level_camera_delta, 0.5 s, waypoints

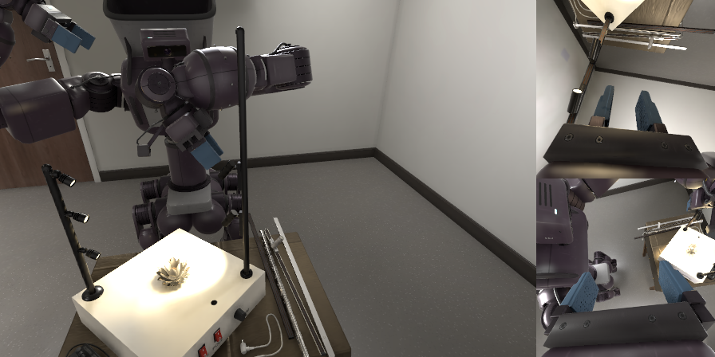R -471 61 860, 77 63 13, 18 -2 -98, 94. L -120 269 614, 57 82 -5, -4 9 100, 36. Camera 599, 0 46 89, 100 0 0

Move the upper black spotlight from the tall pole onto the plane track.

R500500499 L503477421525513451500
